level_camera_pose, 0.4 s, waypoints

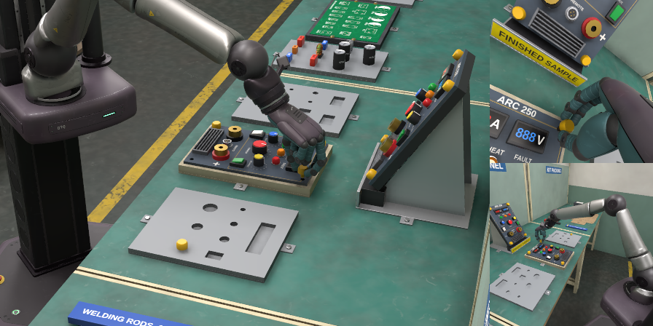R 116 815 1355, 0 100 0, 90 0 -44, 13, tips 16 32 124, 24 59 125, 7 60 125, -10 43 56, -22 41 51. Base. Camera 870, 0 51 86, 100 0 0
R529704589500600500590500456013t500500500i500500500m500500500r500500500l500500500 B500500500

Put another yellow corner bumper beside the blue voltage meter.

R529704589500600499590500456000t501510497i499495499m500495498
